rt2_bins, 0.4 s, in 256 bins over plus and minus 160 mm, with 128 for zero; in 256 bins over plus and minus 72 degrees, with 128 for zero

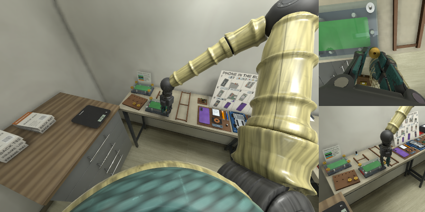R 604 -242 72, 0 -1 -100, -86 -51 0, 31. Base. Head -19 46. Camera 126 -25 664, 66 -23 -72, -33 -95 0

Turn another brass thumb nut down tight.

0 143 102 128 128 128 128 185 128 128 128 128 128
